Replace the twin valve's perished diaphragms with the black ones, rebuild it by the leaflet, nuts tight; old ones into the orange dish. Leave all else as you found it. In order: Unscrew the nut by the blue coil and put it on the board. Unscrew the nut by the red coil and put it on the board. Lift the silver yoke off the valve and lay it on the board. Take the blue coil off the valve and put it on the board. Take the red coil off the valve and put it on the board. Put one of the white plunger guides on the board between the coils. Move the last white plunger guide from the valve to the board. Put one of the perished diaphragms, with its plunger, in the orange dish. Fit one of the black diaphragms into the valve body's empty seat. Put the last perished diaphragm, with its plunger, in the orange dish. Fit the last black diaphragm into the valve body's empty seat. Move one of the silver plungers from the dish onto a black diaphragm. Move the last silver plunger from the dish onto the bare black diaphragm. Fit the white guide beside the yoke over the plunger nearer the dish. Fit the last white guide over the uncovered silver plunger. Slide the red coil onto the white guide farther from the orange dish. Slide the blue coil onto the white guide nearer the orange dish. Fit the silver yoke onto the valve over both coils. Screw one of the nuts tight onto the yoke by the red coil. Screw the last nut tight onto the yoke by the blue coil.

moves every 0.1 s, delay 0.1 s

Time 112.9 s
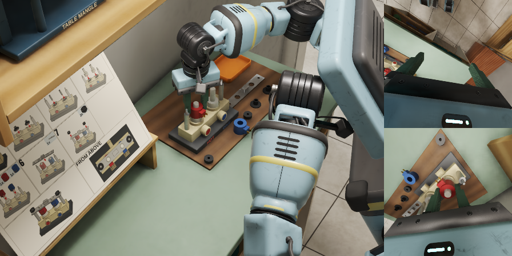C545 R502749519500600500406500465033e570703554 L544703418500600499474499403110e530681350

R500500500500500500497
R500500500500500500497
R500500500500500500497
R500500500500500500497
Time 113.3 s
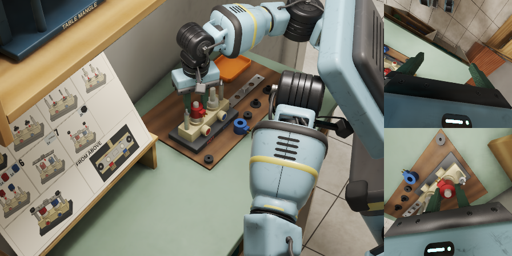C545 R502749519500600500406500465033e569703554 L544703418500600499474499403110e530681350

R500499500500500500497
R500497500500500500497
R500493500500500500497
R500488500500500500497
R500483500500500500497
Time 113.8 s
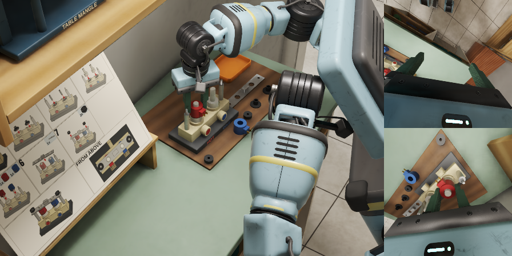C545 R502748519500600500406500465033e569702553 L544703418500600499474499403110e530681350

R500478500500500500497
R501475498500500500497
R510477492500500500497
R519485484500500500497
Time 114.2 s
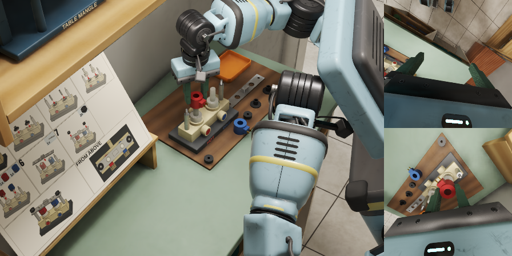C545 R502739518500600500406500465033e569698552 L544703418500600499474499403110e530681350

R526501479500500500497e508496508
R529520477500500500497e508502510
R524534480500500500497
R518542485
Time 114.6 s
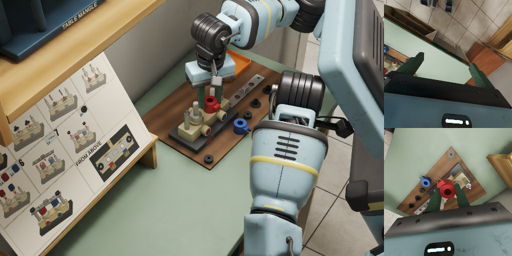C545 R512739510500600500406500465033e573697555 L544703418500600499474499403110e530681350

R512544490
R507543494
R504538496
R502529498
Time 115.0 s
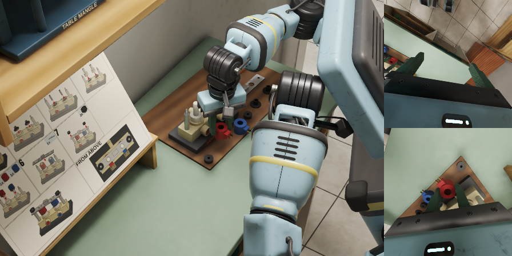C545 R518758505500600500406500465033e573705558 L544703418500600499474499403110e530681350

R501520500
R500512500
R500507500
R500504500
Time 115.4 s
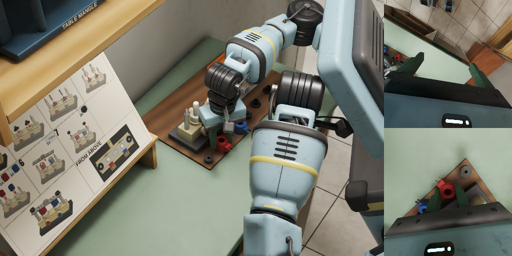C545 R518768505500600500406500465033e573710558 L544703418500600499474499403110e530681350

R500502500
hold
hold
R500500500500500500512
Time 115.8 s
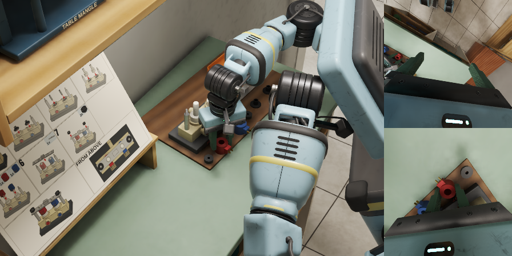C545 R518769505500600500406500465033e572711559 L544703418500600499474499403110e530681350

hold
hold
hold
R500499500
R500497500
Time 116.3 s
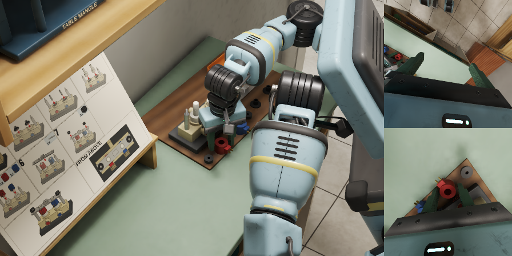C545 R518769505500600500406500465045e572711559 L544703418500600499474499403110e530681350

R500495500
R500490500
R500485500500499500481
R499477501500494500500e500486499
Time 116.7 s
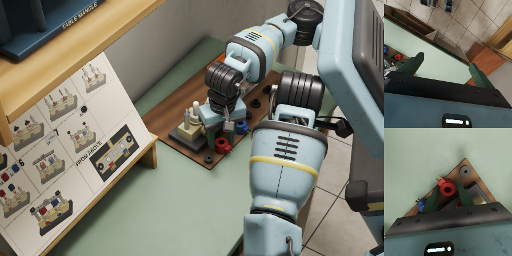C545 R518765505500600500406500465045e573710558 L544703418500600499474499403110e530681350

R497470502500489500500
R493463505500486500500
R489461509500486500500
R483461514500486500500
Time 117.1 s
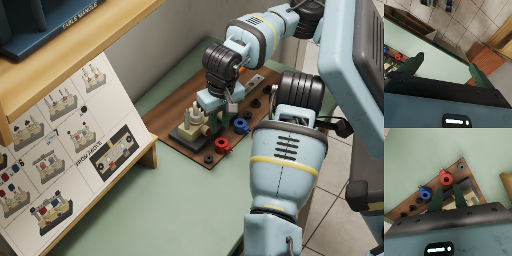C545 R516752506500600500414500450026e573704558 L544703418500600499474499403110e530681350

R478465518500486500500
R475474520501486500500
R474484520501486500500
R479498516500486500500
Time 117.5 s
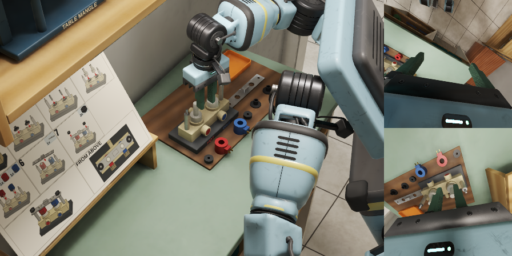C545 R507738514500600500426500433026e571699554 L544703418500600499474499403110e530681350

R487509511500487500500
R494512505501492500500
R498509502
R500505500
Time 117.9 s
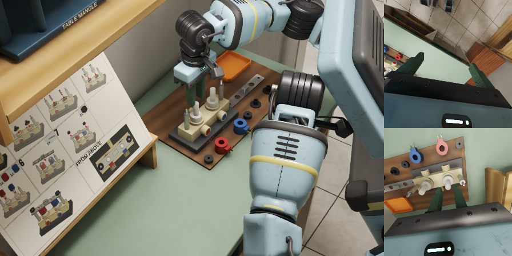C545 R502741518501600500437501422026e569700552 L544703418500600499474499403110e530681350

hold
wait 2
R500501500
R500502500
R500506500
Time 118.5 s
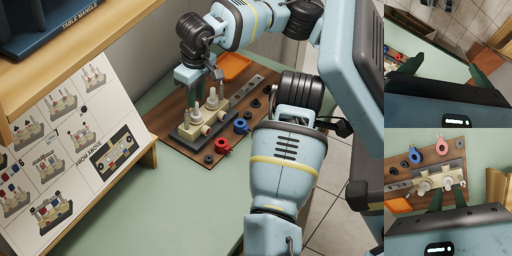C545 R502742518500600500437501422026e569701552 L544703418500600499474499403110e530681350

R500509500
R500511500
R500511500e502501502
R500508500
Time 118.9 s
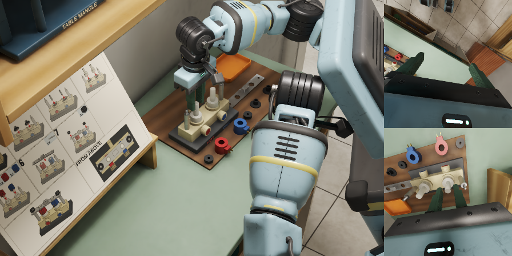C545 R502746518501600500437501422026e569702553 L544703418500600499474499403110e530681350

R500504500
R500503500
R500501500499500500485
R500500500
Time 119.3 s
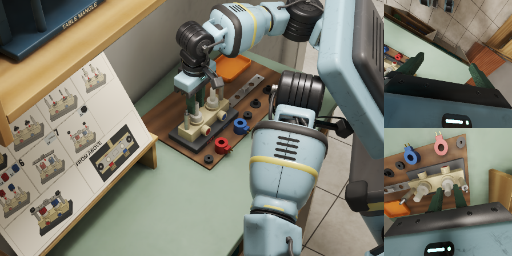C545 R502748518500600501437501422026e569702553 L544703418500600499474499403110e530681350

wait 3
R500500500500500500496
hold
hold
R500498500
R500495500
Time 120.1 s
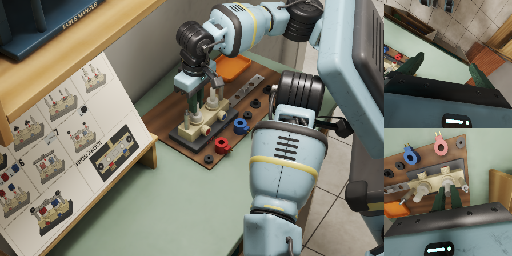C545 R502748518500600500437500422014e569703553 L544703418500600499474499403110e530681350

R500490500
R500486500
R500481500
R502479499
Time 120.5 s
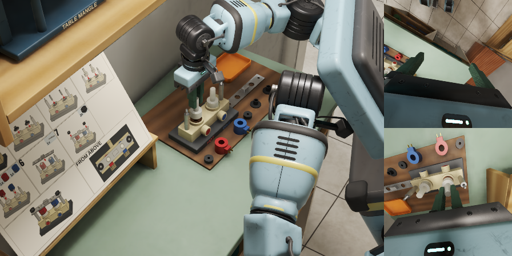C545 R502743518500600500437500422014e569701553 L544703418500600499474499403110e530681350

R514482498501500500500
R528490496
R537507496
R539525495
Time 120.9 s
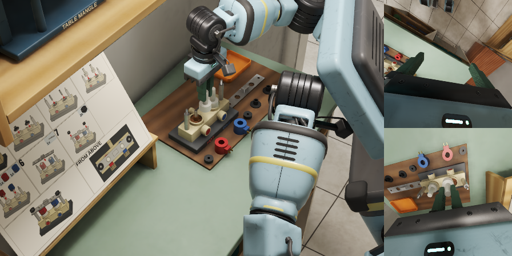C545 R510737517500600501437500422014e572698555 L544703417500600499474499403110e530681350

R533538496
R525543496e513518516
R515540497e507515509
R507532499499500500500
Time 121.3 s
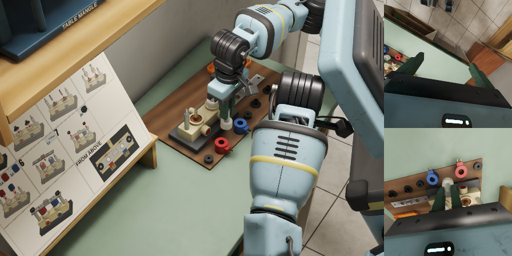C545 R523753515500600501437501422014e580704564 L544703418500600499474499403110e530681350

R503523500
R500513500
R500508500
R500505500
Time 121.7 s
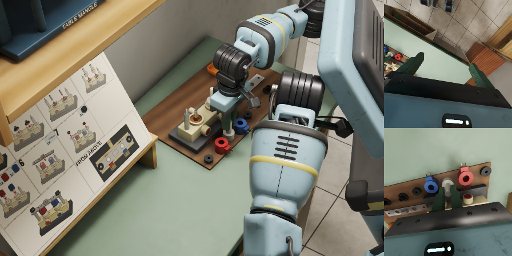C545 R524762515500600500437500422014e581709566 L544703418500600499474499403110e530681350

hold
hold
R500500500500500500512
hold
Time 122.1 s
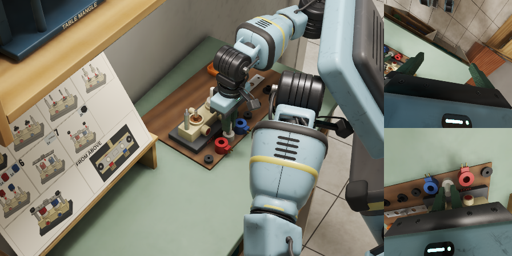C545 R524763515500600500437500422015e581709566 L544703418500600499474499403110e530681350

hold
hold
R500499500
R500494500
R499488500
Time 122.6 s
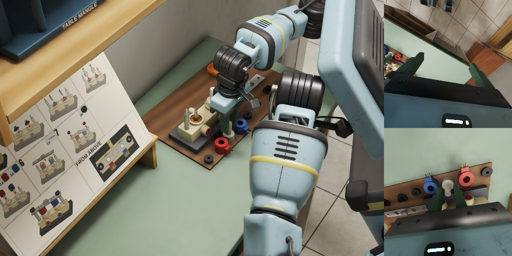C545 R524762515500600500437500422026e581709566 L544703418500600499474499403110e530681350

R498478502
R497469506
R493462512
R488461519e500481496
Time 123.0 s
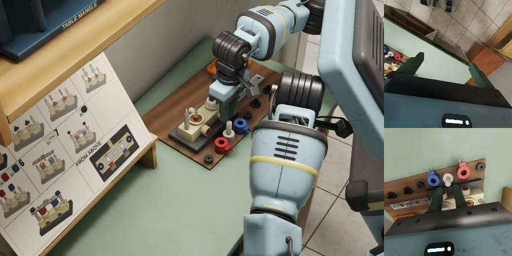C545 R523751517500600500437500422026e581706565 L544703418500600499474499403110e530681350

R483467526
R481477530
R483491528
R487503520
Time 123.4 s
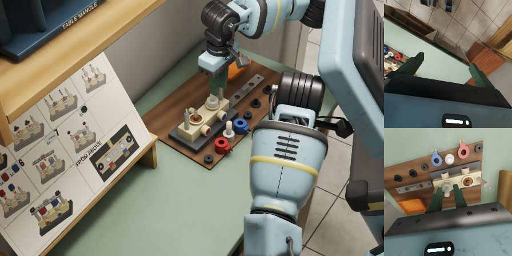C545 R516739528500600499437500422026e581700564 L544703418500600499474499403110e530681350

R494509511
R498508503
R500505500
hold
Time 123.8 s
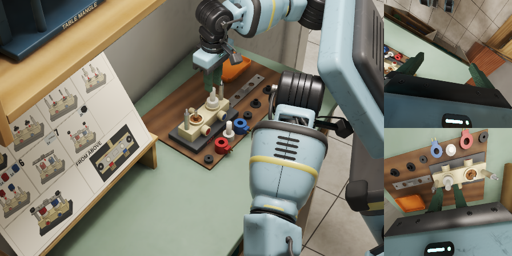C545 R513742532500600500437500422026e581701564 L544703418500600499474499403110e530681350

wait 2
R500501500
R500502500
R499506500
R499509500
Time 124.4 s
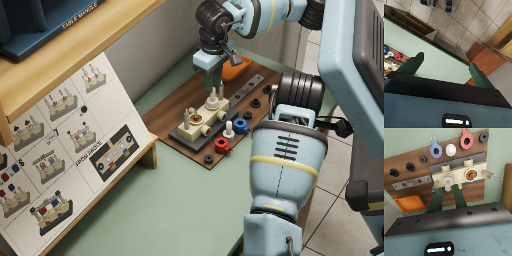C545 R513742532500600500437500422026e581702565 L544703418500600499474499403110e530681350

R500510500
R501510500
R501508500
R500506500
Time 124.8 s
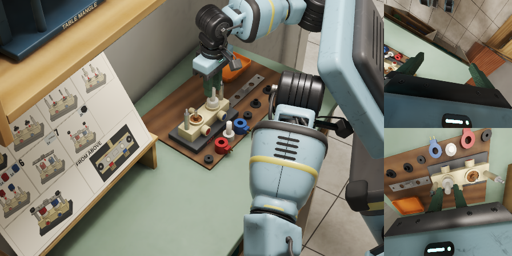C545 R513746532500600500437500422026e581704565 L544703418500600499474499403110e530681350

hold
hold
R500499500500500500485
hold
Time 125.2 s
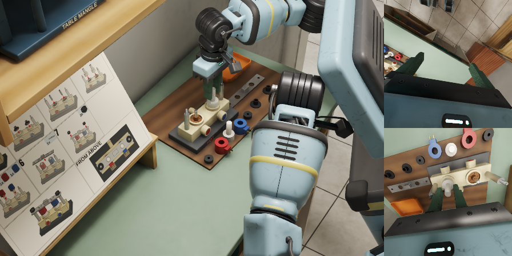C545 R513748532500600500437500422026e581704565 L544703418500600499474499403110e530681350

hold
hold
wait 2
R500498500
R500495500
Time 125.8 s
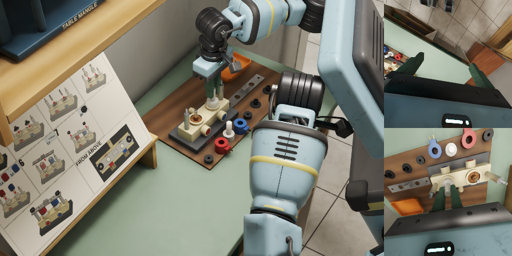C545 R513748532500600500437500422014e581704565 L544703418500600499474499403110e530681350

R500490500
R500486500
R500482500
R500478500
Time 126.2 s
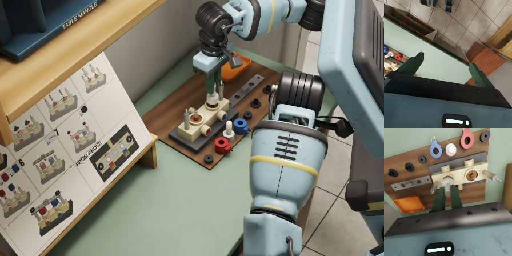C545 R513743532500600500437500422014e581703565 L544703418500600499474499403110e530681350

R501470504
R503465512e504482498
R507470527501501500500e512484504
R510484540e520486510
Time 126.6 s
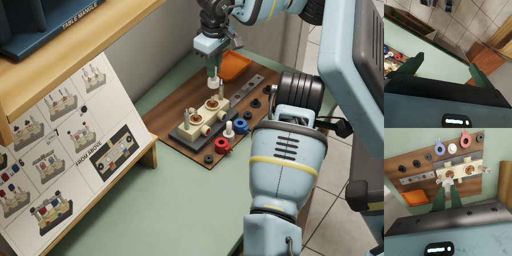C545 R514730536500600500437500422014e581697564 L544703417500600499474499403110e530681350

R512504545e524498516
R511520543e523511518
R509535536e517519516
R507542529e516520514
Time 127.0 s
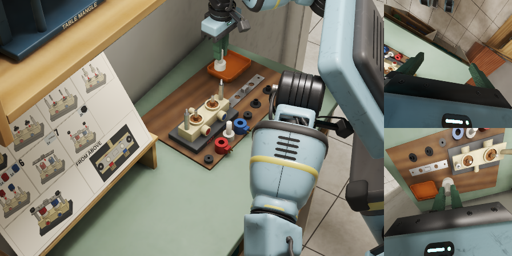C545 R520736556500600500436500423014e592699571 L544703418500600499474499403110e530681350

R506546521e514521512
R504546514e510520509
R502541508e505514505
R501533504
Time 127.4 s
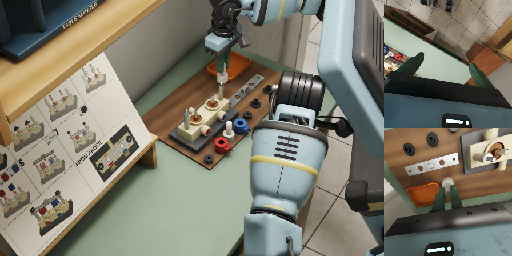C545 R522753563501600501436501423014e596705575 L544703418500600499474499403110e530681350

R500522501
R500512500
R500507500
R500504500
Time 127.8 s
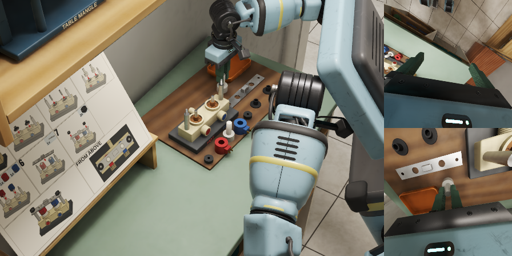C545 R522762563500600501436501423014e597709576 L544703418500600499474499403110e530681351

hold
hold
hold
R500500500499500500512
hold
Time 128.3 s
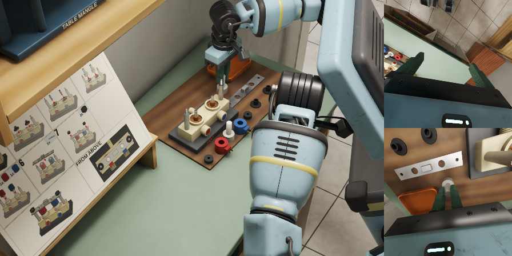C545 R522763563500600501436501423014e597709576 L544703418500600499474499403110e530681351

hold
hold
R500497500
R500492499
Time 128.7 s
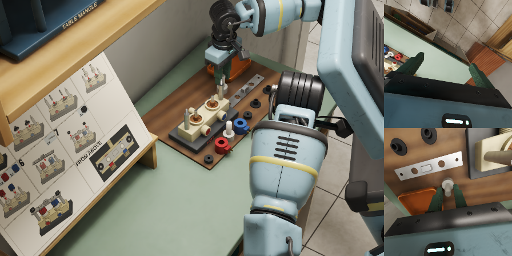C545 R522763563500600500436500423026e597709576 L544703418500600499474499403110e530681351

R499483498
R499473497500500500497
R497465493
R494459486
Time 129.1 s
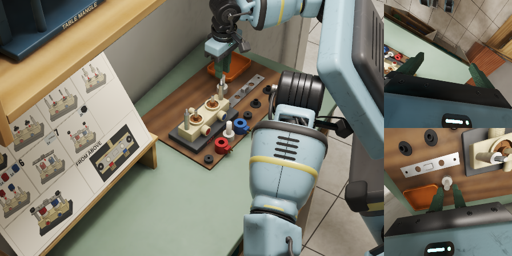C545 R521754562500600500436500423023e597707575 L544703418500600499474499403110e530682351

R490460477
R486467468
R483478460e476483481
R481489456
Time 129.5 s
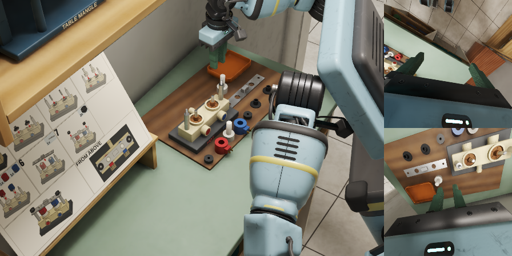C545 R516738551500600500436500423023e590700570 L544703418500600499474499403110e530681351

R481499455
R481507454
R481512457
R483517460
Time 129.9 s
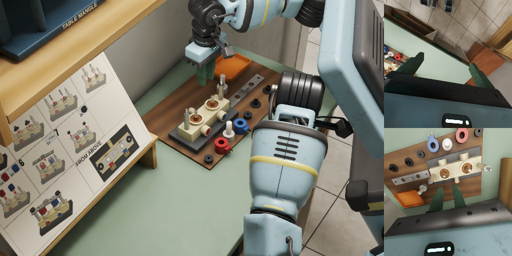C545 R508738531500600500436500423023e579697561 L544703418500600499474499403110e530681350

R486519467
R490519477
R495516488
R498512495
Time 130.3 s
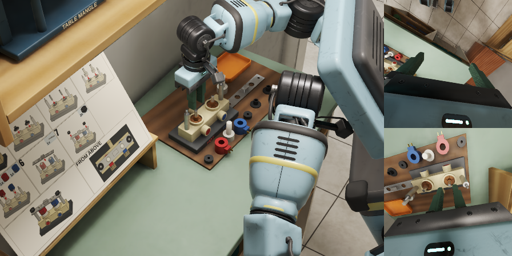C545 R502746519500600500436500423023e570700553 L544703417500600499474499403110e530681350

R500507499
hold
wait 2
R500501501
R499502501
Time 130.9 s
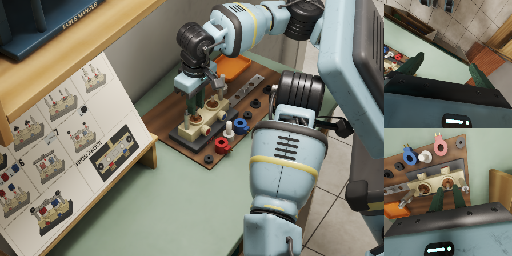C545 R502749518500600500436500423023e569701553 L544703418500600499474499403110e530681350

R499507500
R500511499
R501514500e500502501
R500514501
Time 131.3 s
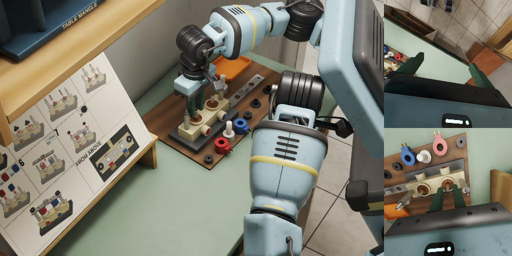C545 R502751518500600500436500423023e569703553 L544703418500600499474499403110e530681350

R500510500
R500507500
R500504500
hold
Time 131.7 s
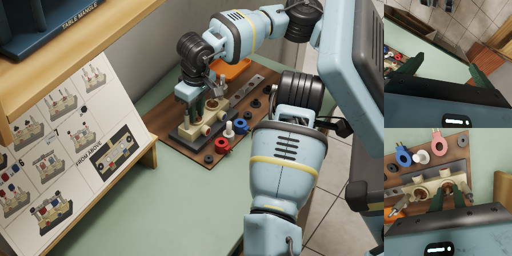C545 R502756518500600500436500423023e569704554 L544703418500600499474499403110e530681351

hold
R500500500500500500487
hold
hold
hold
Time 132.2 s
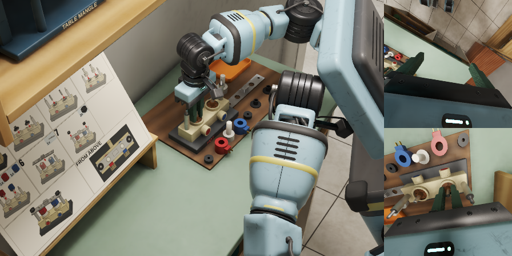C545 R502756518500600500436500423013e569704554 L544703418500600499474499403110e530681351

hold
R500500500500500500497
R500500500500500500497
R500500500500500500497
R500500500500500500497
R500500500500500500497
R500498500500500500497
R500496500500500500497
R500493500
R500490500500499500497
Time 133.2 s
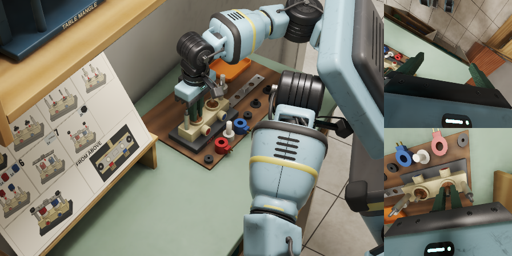C545 R502755518500600500436500423013e570703554 L544703418500600499474499403110e530681351

R502482505500499500497
R504474512500500500497
R509474526
R514480539
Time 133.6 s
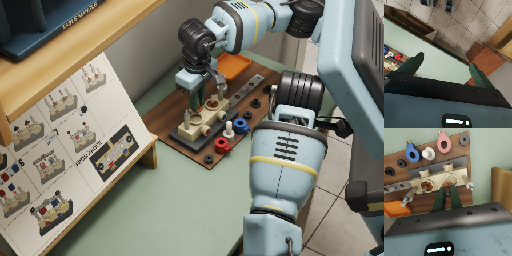C545 R503746522500600500437500422013e571701555 L544703417500600499474499403110e530681350

R517489548
R517497551501500499497
R517504551501500499497e525503521
R517508550500500500497e528504521
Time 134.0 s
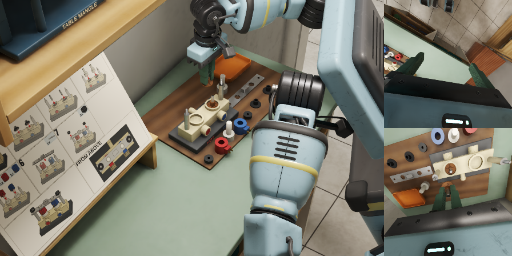C545 R511743543500600500437500422013e581700564 L544703418500600499474499403110e530681350

R517511549500500500497
R517515549500500500497
R516519548500500500497
R516522547501500500497
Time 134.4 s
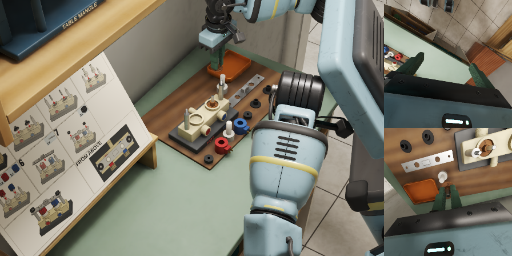C545 R519749567500600500437500422013e595705574 L544703418500600499474499403110e530681350

R515527542501500500497
R513530537500500500497
R509531526500500500497
R505528515500500500497
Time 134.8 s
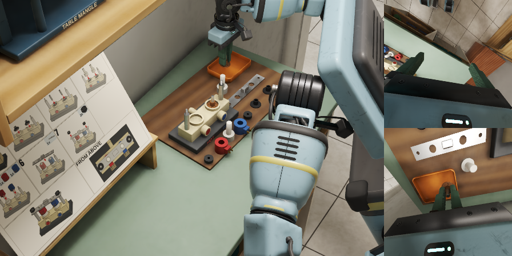C545 R525760581500600500437500422013e600709577 L544703418500600499474499403110e530681350

R502520507500500500497
R501512502500500500497e502501501
R500507499
R500504499
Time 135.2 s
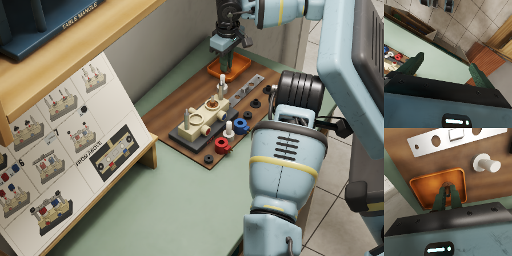C545 R526769584501600500437500422013e602712578 L544703418500600499474499403110e530682351

hold
hold
hold
R500500500500500500511
hold
